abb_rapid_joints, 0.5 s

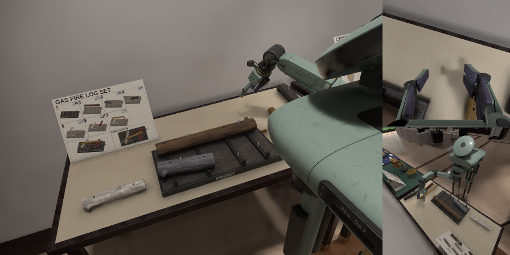R joints 64 94 -68 95 -91 79 13, 838 -109 143, 51 19 -84, 33 -94 -1, 76. Torso joints 603. Base. Camera -142 404 711, 81 -17 -57, -28 -95 -12
MoveAbsJ [63.7,94.4,-67.8,94.6,-90.6,79.5,13.3], vmax, fine, tool0;
g_MoveTo 76.4;
Set_torso [603.5];
Set_base [0.0,0.0,0.0];

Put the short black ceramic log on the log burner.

MoveAbsJ [64.2,93.9,-68.7,95.3,-92.3,78.4,14.4], vmax, fine, tool0;
Set_base [-0.4,-0.4,0.0];
